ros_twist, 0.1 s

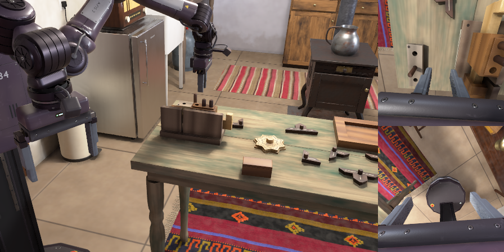R 443 27 284, 0 0 -100, 0 -100 0, 110. L 141 714 146, 0 0 -100, 50 -86 0, 34. Base. Camera 989 -182 660, -62 61 -49, 69 72 1

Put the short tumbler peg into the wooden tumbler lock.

right_twist: {linear: {x: 0.000, y: 0.000, z: 0.000}, angular: {x: 0.00, y: 0.00, z: 0.00}}
right_gripper: {position: 0.110}
left_twist: {linear: {x: -0.186, y: 0.105, z: -0.074}, angular: {x: 0.00, y: 0.00, z: 0.00}}
left_gripper: {position: 0.034}
cmd_vel: {linear: {x: 0.000, y: 0.000}, angular: {z: 0.00}}
